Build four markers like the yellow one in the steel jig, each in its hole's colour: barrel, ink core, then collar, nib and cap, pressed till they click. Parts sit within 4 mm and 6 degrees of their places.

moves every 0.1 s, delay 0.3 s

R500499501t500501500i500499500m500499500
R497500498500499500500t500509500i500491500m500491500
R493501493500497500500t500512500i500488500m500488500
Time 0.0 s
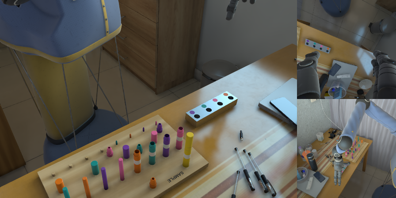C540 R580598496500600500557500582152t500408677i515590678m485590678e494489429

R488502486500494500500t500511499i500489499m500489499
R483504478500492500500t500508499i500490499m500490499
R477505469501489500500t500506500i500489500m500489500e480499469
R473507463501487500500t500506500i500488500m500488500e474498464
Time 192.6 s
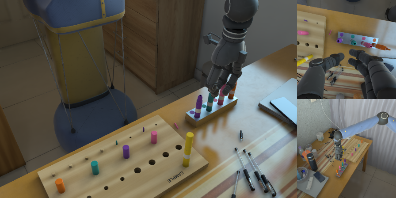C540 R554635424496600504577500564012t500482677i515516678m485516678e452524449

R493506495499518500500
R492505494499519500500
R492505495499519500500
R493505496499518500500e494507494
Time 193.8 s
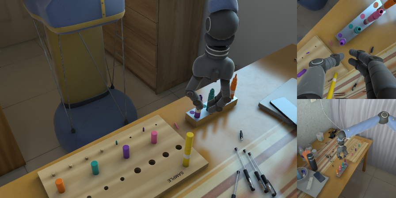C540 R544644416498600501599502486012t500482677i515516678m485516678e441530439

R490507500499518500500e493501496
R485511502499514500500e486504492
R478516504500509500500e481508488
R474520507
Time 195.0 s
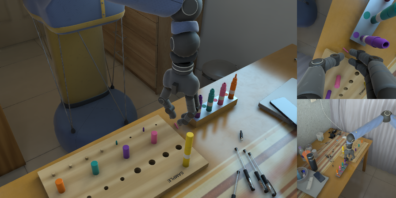C540 R524660421500600500586500449012t500482677i515516678m485516678e421537427

hold
R500499501
hold
hold
hold
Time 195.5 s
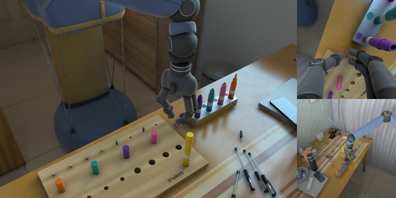C540 R523660422500600500586500449012t500482677i515516678m485516678e420537427

R500500501
R500502501
R500505501
R500507501e503505500
R500508501e504505500
R500508501
R500507501
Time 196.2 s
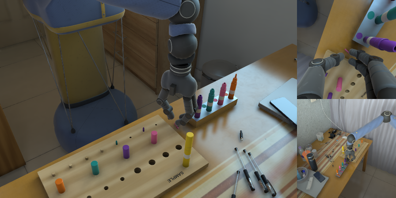C540 R523662422500600501586501449012t500482677i515516678m485516678e420538427

R500506501
R500503501
R500502501
hold
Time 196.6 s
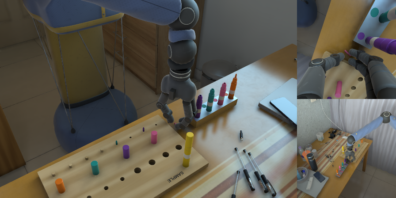C540 R523666422500600501586501449012t500482677i515516678m485516678e421540426

hold
hold
hold
hold
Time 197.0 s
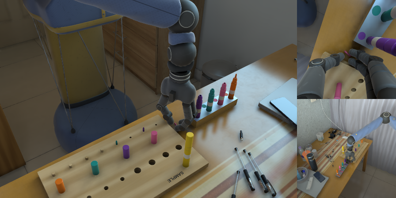C540 R523667422500600500586500449012t500482677i515516678m485516678e421541426

R500499502
hold
R500499501
hold
R500499501
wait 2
Rt500505500i500495500m500495500
R500498501
Rt500505500i500495500m500495500
Rt500505500i500495500m500495500
Rt500505500i500495500m500495500
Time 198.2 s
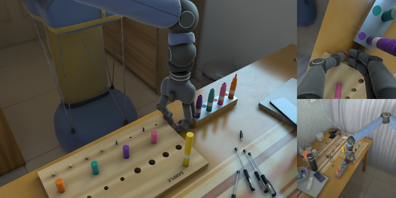C540 R523668422500600500586500449007t500485677i515514678m485514678e421541426

Rt500503499i500498499m500498499
Rt500503499i500497499m500497499
Rt500503499
hold
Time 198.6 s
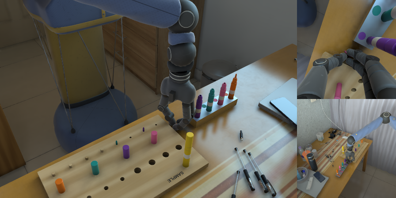C540 R523667422500600500586500449000t500491677i515508678m485508678e421541426

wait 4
R500500501
hold
hold
R501499502
hold
R500499501
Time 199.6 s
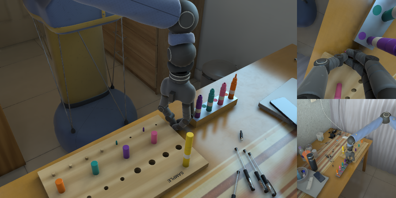C540 R523668422500600500586500449000t500493676i515507678m485507678e421541426

hold
hold
hold
hold
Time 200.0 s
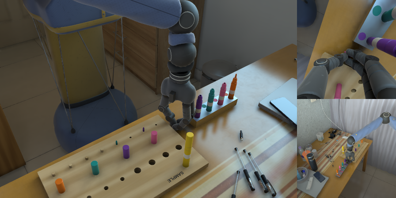C540 R523668422500600500586500449000t500493676i515507678m485507678e421541426

R500499502
R500500502
R500500501
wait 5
R500499501
hold
R501499501500502500500
R501499501500504500500
R502499502500506500500
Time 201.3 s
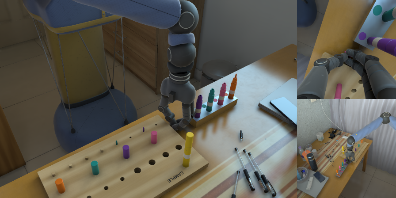C540 R523668422500600501586501449000t500493676i515507678m485507678e421541426

R503499503499509500500
R503499503499511500500
R504499503500513500500
R505499503500514500500
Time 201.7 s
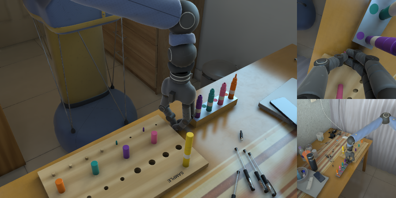C540 R524668422500600501582501443000t500493676i515507678m485507678e421542426

R504499503500515500500
R504499503500514500500e503506500
R504499503500514500500e505505501
R504499503500512500500
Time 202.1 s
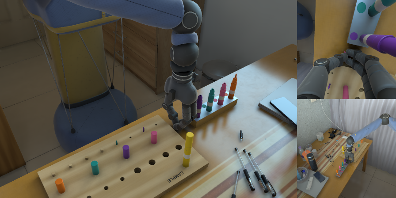C540 R525668423500600500570501428000t500493676i515507678m485507678e422545426

R503499502500510500500
R502499501500508500500
R501499502499505500500
hold
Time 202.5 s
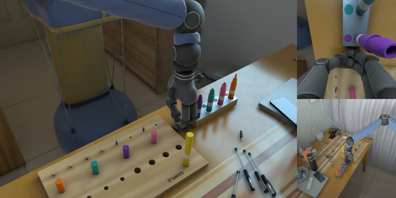C540 R527668424500600501554501416000t500493676i515507678m485507678e423546426

hold
R501497501
R501495501
R500488501
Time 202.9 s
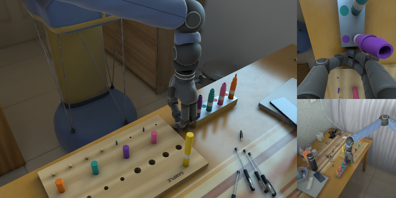C540 R527668424500600500549500413000t500493676i515507678m485507678e424547426

R500482501
R500475501
R500473501e499485503
R500475501
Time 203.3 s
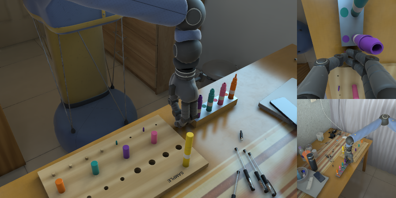C540 R527665424500600500549500413000t500493676i515507678m485507678e423546426

R500480501
R500489501
hold
hold
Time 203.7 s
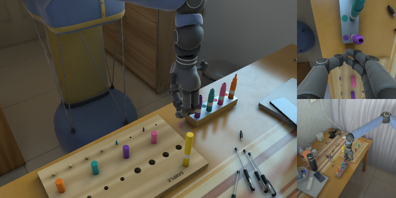C540 R527655424500600500549500413000t500493676i515507678m485507678e422540427

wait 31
Rt500501500i500499500m500499500
Rt500487505i500512504m500512504
Rt500464509i500538508m500538508
Rt500434505i500565504m500565504
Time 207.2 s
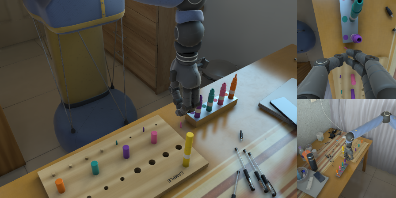C540 R527653424500600500549500413000t500493676i515507678m485507678e422538427

Rt500437498i500567496m500567496
Rt500458494
Rt500477493i500523494m500523494
Ri500509497m500509497
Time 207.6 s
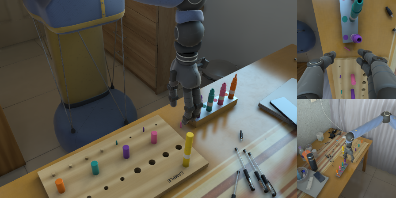C540 R527653424500600500549500413091t500443686i515556686m485556686e422538427

Rt500493497
Rt500502498i500496499m500496499
Rt500510499i500489500m500489500
Rt500511500i500489500m500489500
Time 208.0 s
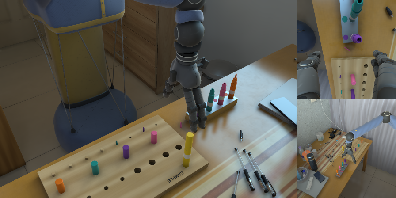C540 R527653424500600500549500413152t500410678i515590679m485590679e422538427

Rt500510500i500489500m500489500
Rt500507500i500489500m500489500
Rt500506499i500490499m500490499
Rt500506499i500489499m500490499
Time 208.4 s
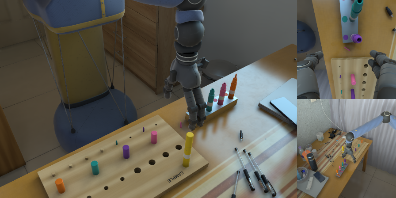C540 R527653424500600500549500413136t500420677i515578679m485578679e422538427

Rt500507500i500489500m500489500
Rt500508500i500487500m500488500
Rt500508500i500487500m500487500
Rt500508500i500488500m500488500
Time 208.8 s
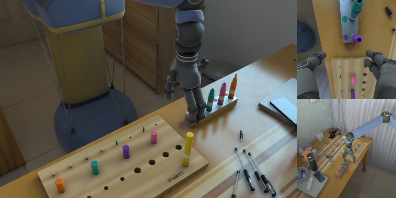C540 R527653424500600500549500413114t500429676i515564678m485565678e422538427

Rt500509500i500488494m500488495
Rt500509500i500488488m500488489
Rt500509500i500487483m500486483
Rt500510499i500489488m500489487
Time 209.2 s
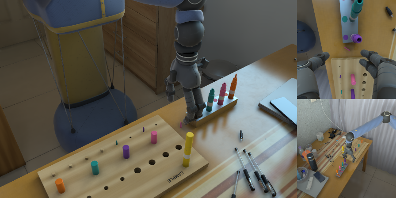C540 R527653424500600500549500413089t500439677i515549678m485550678e422538427

Rt500512492i500489494m500489493
Rt500512487i500490498m500490498
Rt500512484i500488500m500488500
Rt500511489i500494500m500490500
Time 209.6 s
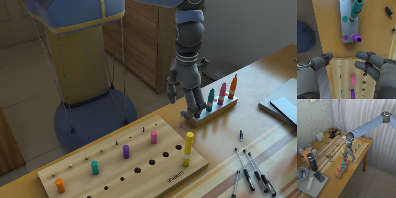C540 R527653424500600500549500413059t500451676i515532661m485532661e422538427

Rt500508495i500495500m500495500
Rt500506499i500496500m500497500
Rt500505500
Rt500505500
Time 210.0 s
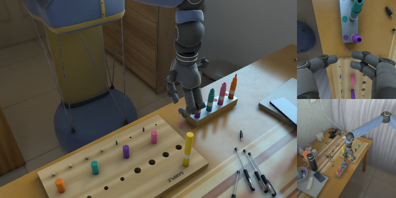C540 R527653424500600500549500413031t500467659i515521660m485520660e422538427

Rt500507500
Rt500506500
Rt500506500
Rt500501499i500499499m500498499
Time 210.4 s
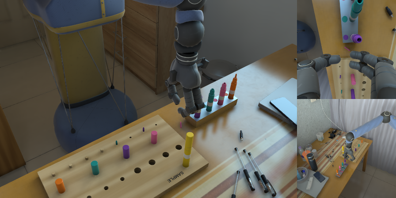C540 R527653424500600500549500413022t500474659i515518660m485518660e422538427

Rt500504497i500496498m500495498
Rt500501499i500499499m500499499
Rt500504499i500497499m500497499
Rt500500502i500502501m500503501
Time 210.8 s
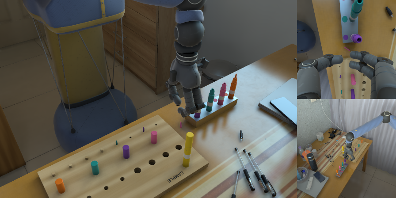C540 R527653424500600500549500413015t500479658i515517660m485517660e422538427

hold
hold
Rm500501501
hold
hold
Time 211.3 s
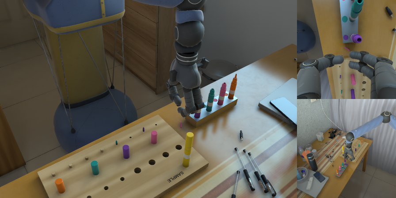C540 R527653424500600500549500413014t500481658i515517660m485517660e422538427

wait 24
R500500501500499500500
R500502500500498500500
R500504499500496500500
R500507498500494500500
R500510497500492500500
R501512496500491500500
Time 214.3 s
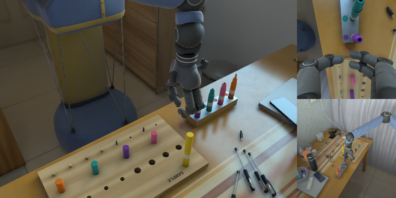C540 R527654423500600500551500414014t500481659i515517660m485518660e422539427

R501512496499491500500
R500512498499491500500
R500510499499492500500e505504501
R500508499500493500500e504503501
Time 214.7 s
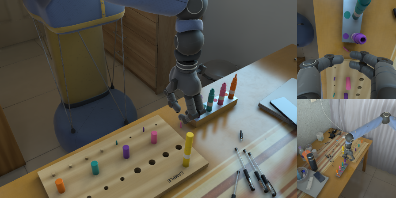C540 R527659421500600501561501421014t500481659i515517660m485518660e423541427

R500504500500495500500
R500503501500497500500
R500502501
R500501501
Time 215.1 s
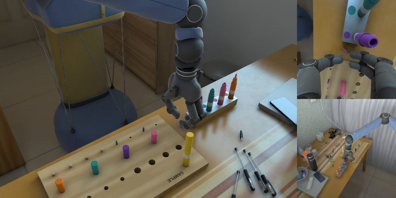C540 R527664420499600500570500428014t500481659i515517660m485518660e424542427

hold
hold
hold
hold
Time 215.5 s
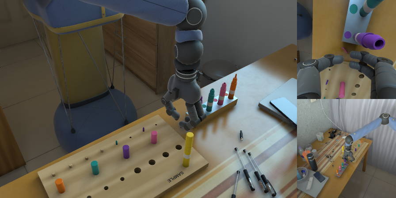C540 R527665420499600500571500430014t500481659i515517660m485518660e424543427

R500499501
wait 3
R500500502
R500502502
R500505502
R500507502
R500509502
R500509501
R499508501
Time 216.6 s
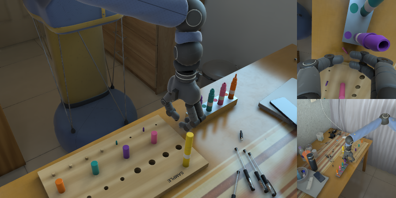C540 R527666420499600500571500430014t500481659i515517660m485518660e424544427

R500506501
R500504501
R500502501
hold
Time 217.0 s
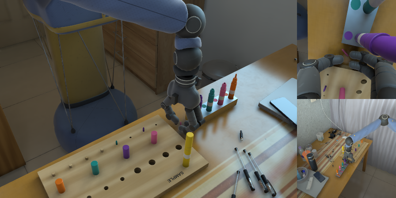C540 R527671421499600500571500430014t500481659i515517660m485518660e425547426

hold
hold
hold
R500499502
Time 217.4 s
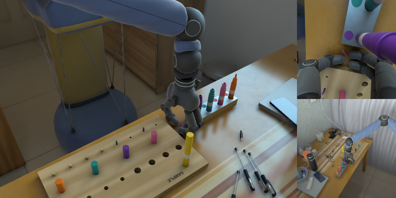C540 R527672420499600500571500430014t500481659i515517660m485518660e425548426

R500500502
R500500501
hold
R500500501
hold
R500500501
R501500501
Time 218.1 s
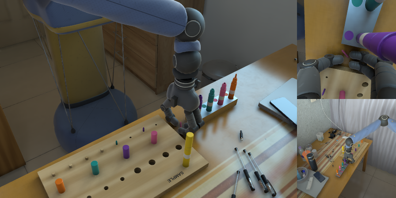C540 R527673420499600500571500430014t500481659i515517660m485518660e425548426

hold
hold
hold
Rt500505500i500496500m500495500
hold
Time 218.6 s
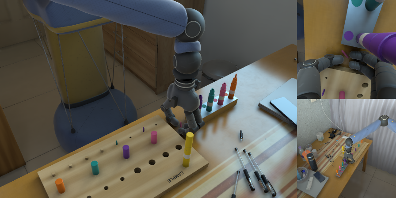C540 R527673420499600500571500430014t500481659i515517660m485517660e425548426

Rt500505500i500496500m500495500
Rt500504500i500496500m500495500
Ri500496500m500495500
R499500501t500503500i500496500m500495500
Rt500504500i500496500
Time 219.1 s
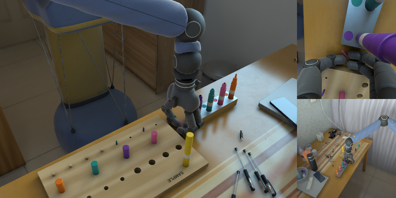C540 R527673420499600500571500430004t500486658i515513660m485512660e425548426

R500500501t500499500i500500501m500499500
Rt500501499i500499499m500498499
Rt500502499i500498499
hold
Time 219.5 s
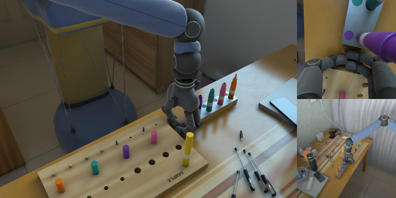C540 R527673420500600500571500430000t500491658i515508659m485507660e425548426

Ri500499500
hold
hold
R500497501
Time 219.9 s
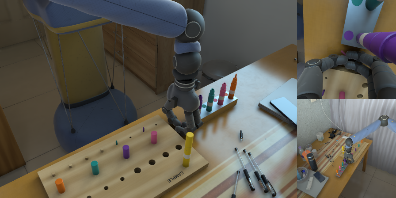C540 R527673420499600500571500430000t500491657i515508659m485506659e425548426

R500495502
R500493502m500499500
R500491501
R500490501
R501489501i500498500
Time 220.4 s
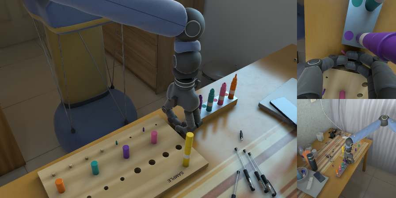C540 R527672421500600500571500430000t500491657i515508659m485506659e425548426

R501490501
R501492501
hold
Rt500502499m500498500
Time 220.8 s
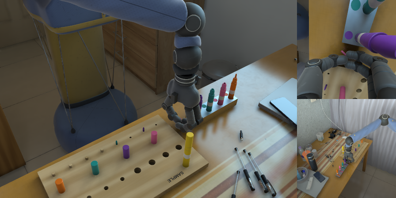C540 R527669420500600500571500430000t500491658i515507659m485506659e424546426

R500499502
hold
R500498501i500498499
R500494501
R500490501
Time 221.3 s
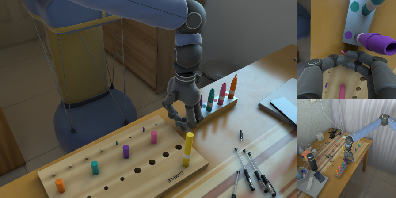C540 R527668421499600500571500430000t500491658i515507660m485505660e424545426

R501484500499499499500
R502481498497499498500
R505482493493497496500e497486502
R509485488489496494500
